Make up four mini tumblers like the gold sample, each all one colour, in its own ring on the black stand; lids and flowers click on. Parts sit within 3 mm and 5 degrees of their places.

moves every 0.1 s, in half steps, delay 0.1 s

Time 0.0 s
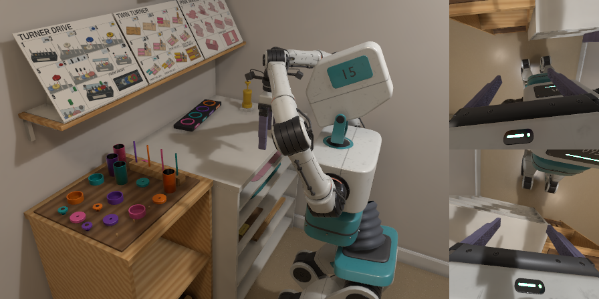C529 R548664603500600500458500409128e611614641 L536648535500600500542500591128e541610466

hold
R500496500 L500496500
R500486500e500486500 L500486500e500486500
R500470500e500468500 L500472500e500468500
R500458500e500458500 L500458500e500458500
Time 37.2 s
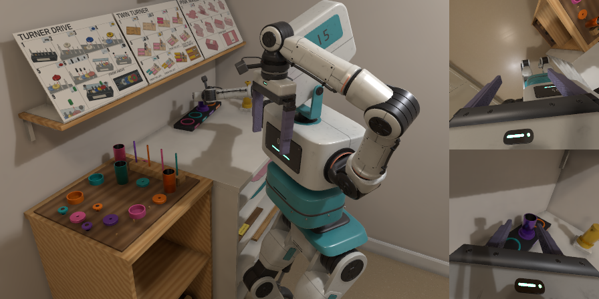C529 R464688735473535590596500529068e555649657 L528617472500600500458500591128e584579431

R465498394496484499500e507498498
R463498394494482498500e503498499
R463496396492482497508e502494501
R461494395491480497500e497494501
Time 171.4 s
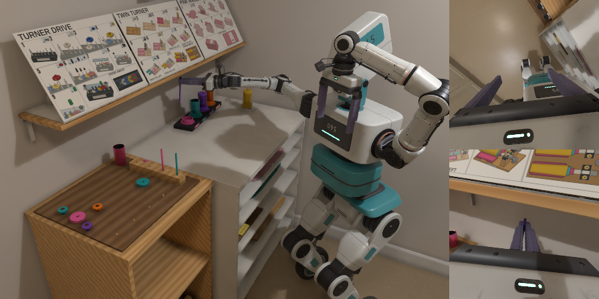C529 R445652703403506523523500597006e575665723 L589636539500600500452500588128e648597501

R542498604499516502500e557508512
R544498603500516500500e552510508
R545500601500516500500e553510506
R549502602500518500500e554508504
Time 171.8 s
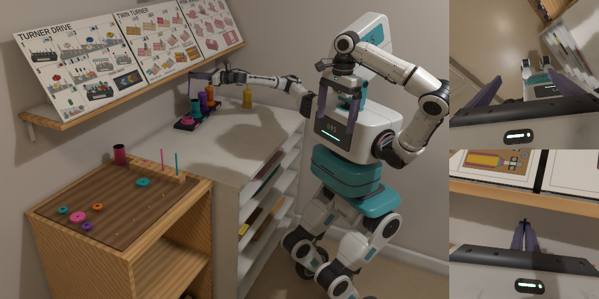C529 R454652723406505533533500594006e585666725 L589636539500600500452500588128e647598501

R551504601499518497500e548500502
R551506596498518495500e544496501
R544504592496516492500e536494500
R534502584496514492500
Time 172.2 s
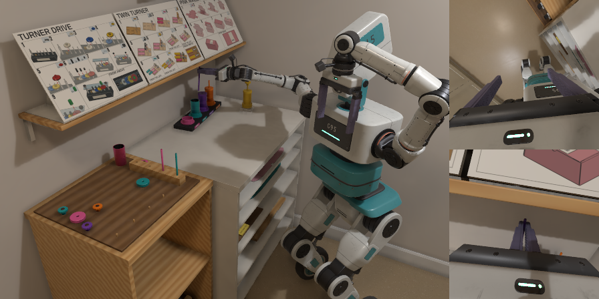C529 R465653745411508545545500589006e596667726 L589636539500600500452500588128e648597501

R518506564496510492500
R502512543496508492500
R496512524
R494510511
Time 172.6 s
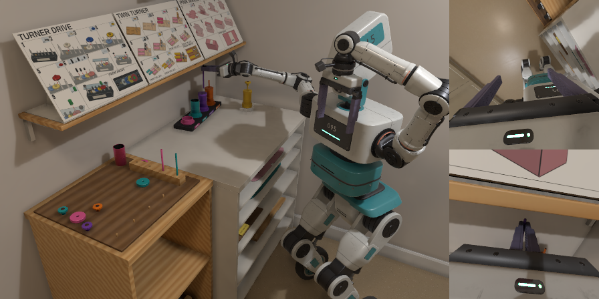C529 R467655758415514551552500586006e598664726 L589636539500600500452500588128e648597501

R497506503
hold
hold
hold
R495512502
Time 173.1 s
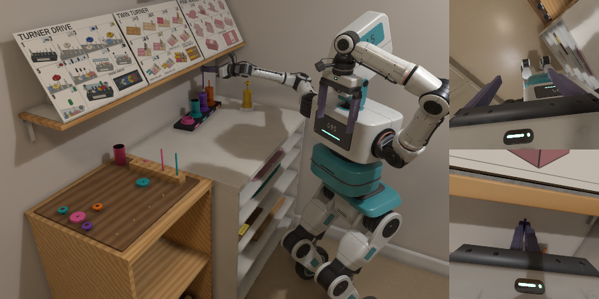C529 R467656759415514551552500586006e597664726 L589636539500600500452500588128e648597501

R489526507
R490528505e494512500
R497522501e498516499
R500520500
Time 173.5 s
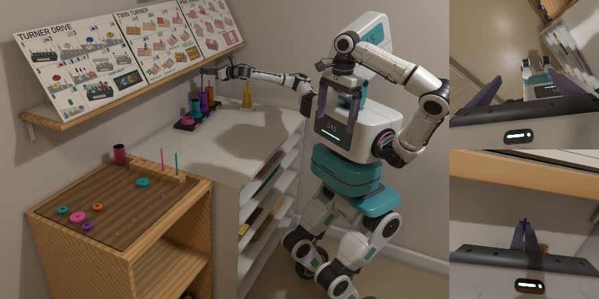C529 R465661759415514551552500586006e596666726 L589636539500600500452500588128e648597501

R500518500
R500512500
hold
hold
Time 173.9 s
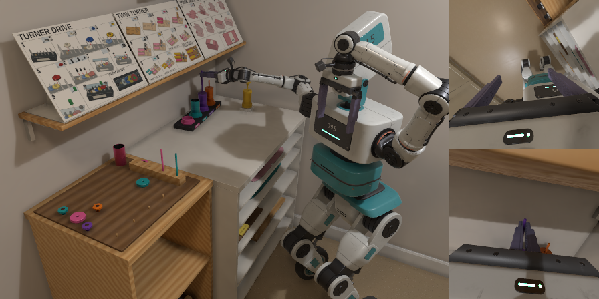C529 R465664759415514551552500586006e597667726 L589636539500600500452500588128e648597501

R500518500
R500540500
R500556500
R500564500e505530498
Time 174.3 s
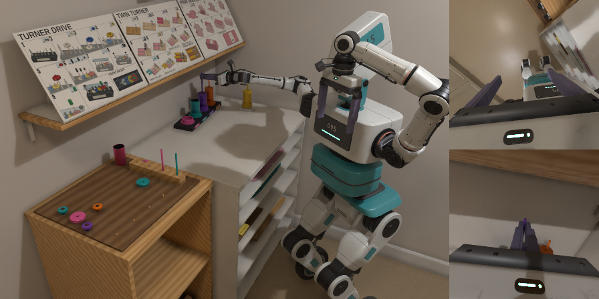C529 R465669759415514551552500586006e598669725 L589636539500600500452500588128e648597501

R500562500e501536496
R499556502
R500542500
R500526500500500500530
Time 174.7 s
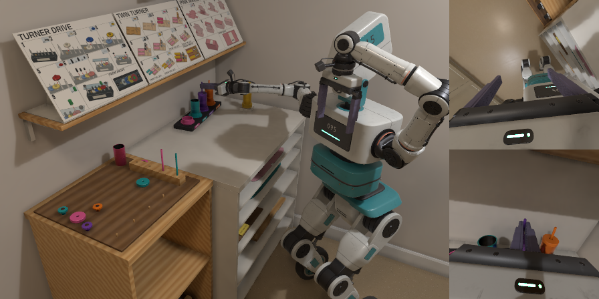C529 R465682759415514551552500586006e598676725 L589636539500600500452500588128e648597501

R500510500
hold
hold
R500500500
hold
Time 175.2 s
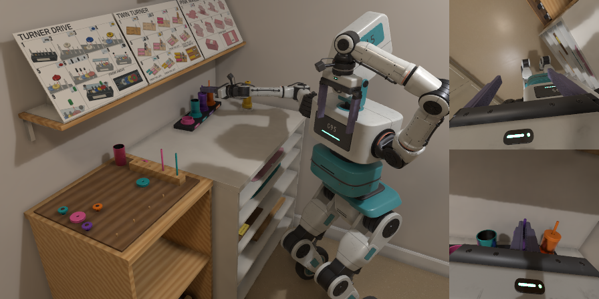C529 R465684759415514551552500586006e598676725 L589636539500600500452500588128e648597501

hold
hold
hold
hold
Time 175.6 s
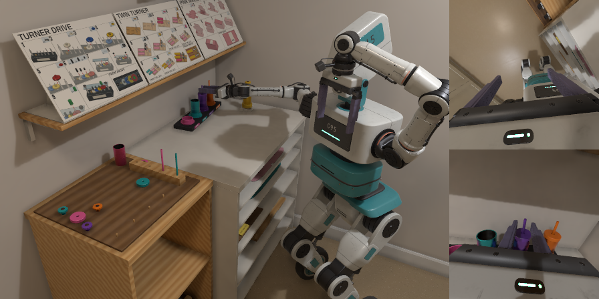C529 R465684759415514551552500586036e598676725 L589636539500600500452500588128e648597501

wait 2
R508488494
R519472488
R532458482
R538448477e534480499
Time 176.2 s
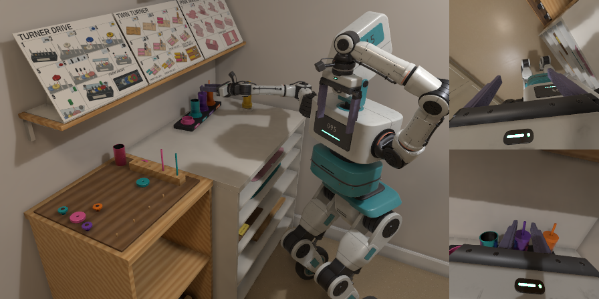C529 R470679757415514551552500586036e602674725 L589636539500600500452500588128e648597501

R541442468499502497500e532478499
R541442461497504497500e526474499
R534456451496510494500e504478501
R527474442494514492500e486484504
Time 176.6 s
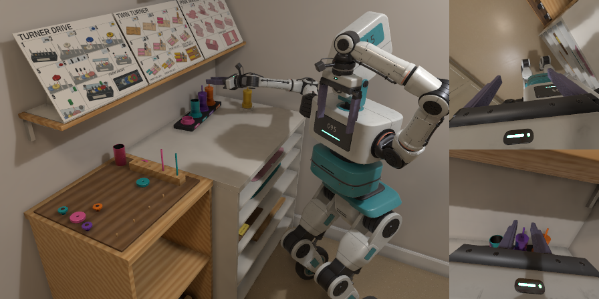C529 R478667748418517554555500584036e607668725 L590636539500600500452500588128e647598501

R519492435494516492500e468488506
R516500436493516491500e453488507
R512504449494514492500 Le499506502
R506504464496510494500e463496504
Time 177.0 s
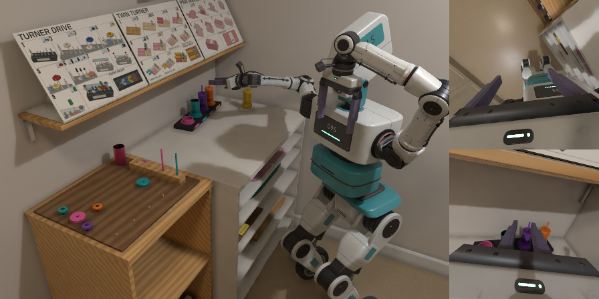C529 R482666735425525562564499577036e599665726 L589636539500600500452500588128e647598501

R504502482 Le501496498
R502502494498502499500e492502499
R500500500
hold
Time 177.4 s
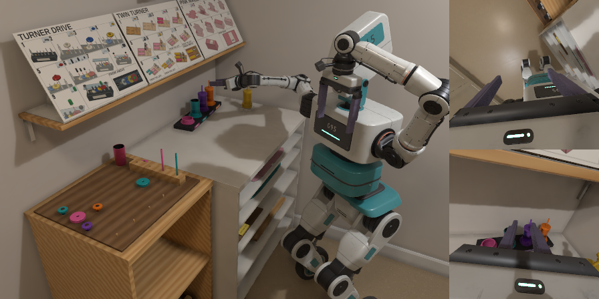C529 R483667733427527563566500575036e596665726 L590636539500600500452500588128e648597501

hold
B502500505
B506500514
B510500525
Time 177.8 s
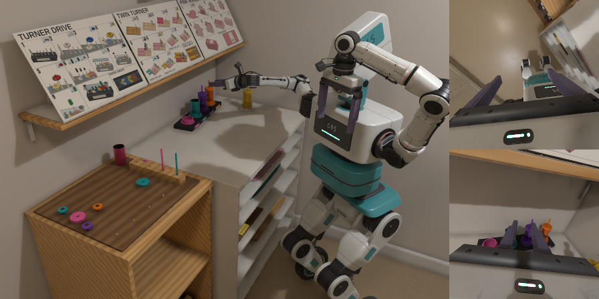C529 R481667731427527562565500576036e595665725 L590636538500600500451500587128e648597501

R497500497 B513500535
L501500498 B516501543
B520501551
R499500497 B523501559
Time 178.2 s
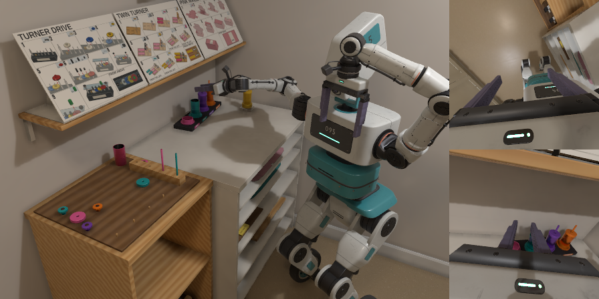C529 R458667704419527552554500584036e571665714 L592636529500600500440500580128e655597500

B525501565
B527502570
R501498498 B528502574
B529502577
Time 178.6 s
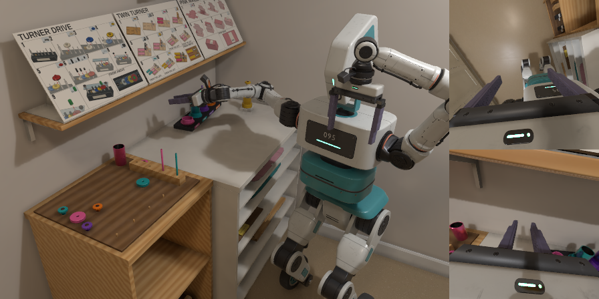C529 R433667664411527536537500593036e546665698 L598636517500600500426500567128e664597500

B530502578
B530503578
B530503576
B529502574
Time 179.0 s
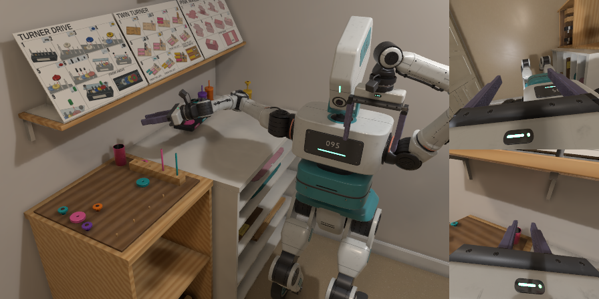C529 R413667606405527513514500599036e514665667 L608636503500600500412500548128e676597502

B527501570
B524501565
B522501559
B520501552
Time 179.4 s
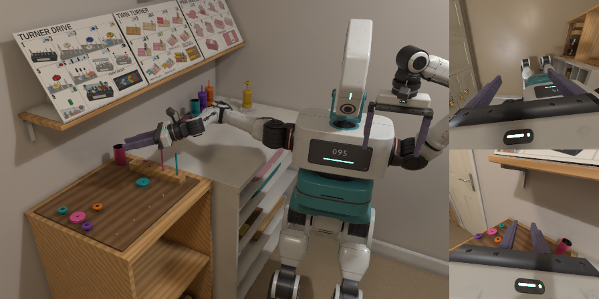C529 R407667547404527491491500600036e490665625 L621636492500600500403500526128e689597508

R499500502 B517501543
B513501534
R501500504 B509500525
B506500515
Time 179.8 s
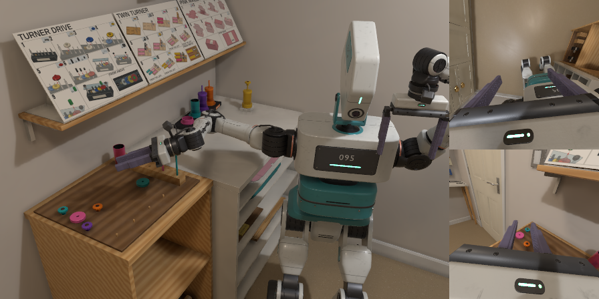C529 R410667520406527480480500598036e483665606 L628636488500600500401500515128e694597511

R499500504 L497500501
hold
hold
hold
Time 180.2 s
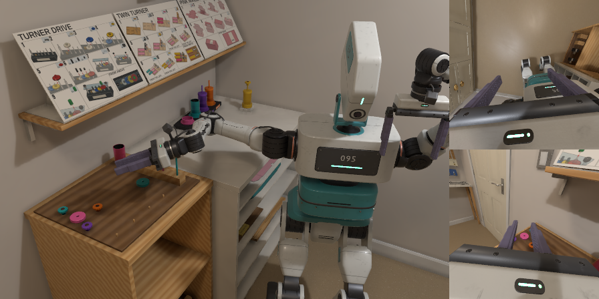C529 R410667518406527479479500598036e483665604 L629636488500600500401500514128e694597512

hold
R491514497499502504514
R477532492500508506500
R464550481499514508500
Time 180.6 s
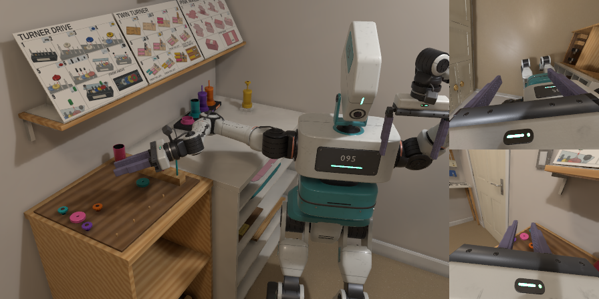C529 R407670517405524482481500598036e482665603 L629636488500600500401500514128e694597512

R456562474499520510500
R452566468500528506500
R454564463500534500500
R456556461499536497500
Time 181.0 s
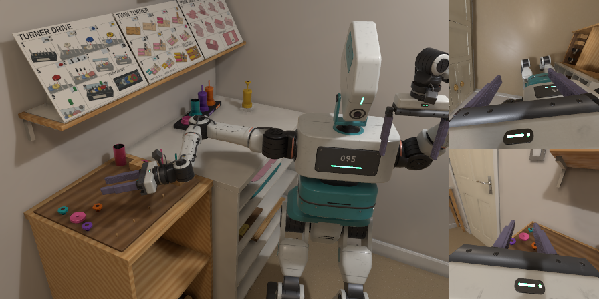C529 R398682511402520498498500600050e474663590 L629636488500600500401500514128e694597512

R462548463499536496500
R468542465500536494500
R475542470499534491500
R478548479498528493500
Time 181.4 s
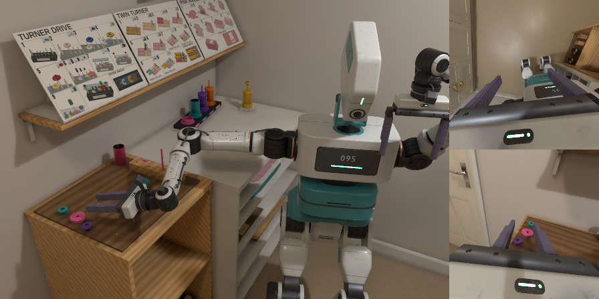C529 R389694503407524528529500596050e466664556 L629636488500600500401500514128e694597512

R480552491498522495500
R484548498499512497500
R487540502501504498500
R490528503499502497500
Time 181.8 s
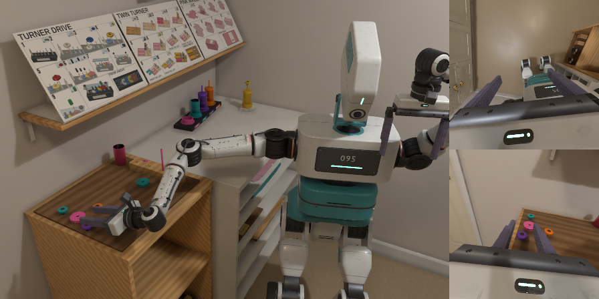C529 R385704502411525538539500592050e467667545 L629636488500600500401500514128e694597512

R493516502
hold
hold
hold
R495510502
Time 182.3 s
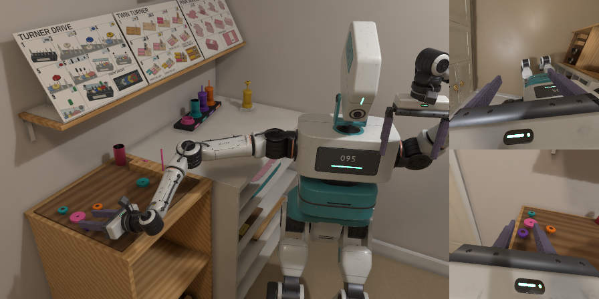C529 R384706502411526538540500592050e468667544 L629636488500600500401500514128e694597512

R490520505
R489526507e500500489
R490528505
R495520502
